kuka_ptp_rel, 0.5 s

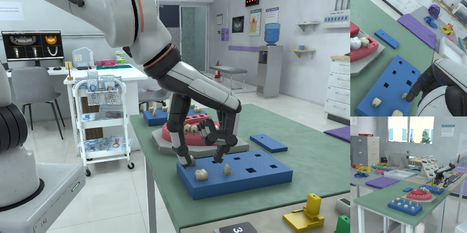R joints 19 -3 116 22 52 -77, 565 -66 78, 0 0 -100, 92 39 0, 27, tips 21 33 177, 22 100 178, 9 62 105, -14 57 94, -31 55 84. Torso joints 355. Base. Camera 571 -543 301, -12 95 -28, 99 12 -2

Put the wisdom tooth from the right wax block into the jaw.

PTP_REL {A1 -0.03, A2 0.58, A3 1.16, A4 1.55, A5 -1.69, A6 -0.95}
GRIP(19.9)
SET_thumb({thumb_x 0.0, thumb_y 5.0, thumb_z 0.0})
SET_index({index_x -0.5, index_y -4.2, index_z 0.2})
